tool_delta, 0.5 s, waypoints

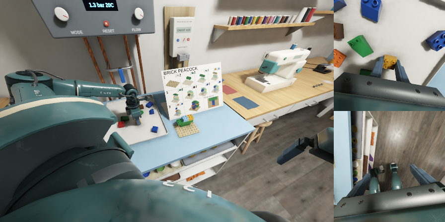R 348 290 91, 0 100 0, 73 0 -68, 110. L -176 497 460, 0 100 0, 38 0 -93, 30. Base. Head 43 42. Camera 1299, 0 67 74, 100 0 0

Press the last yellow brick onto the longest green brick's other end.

L556529446500500503470 B500500500 E499500
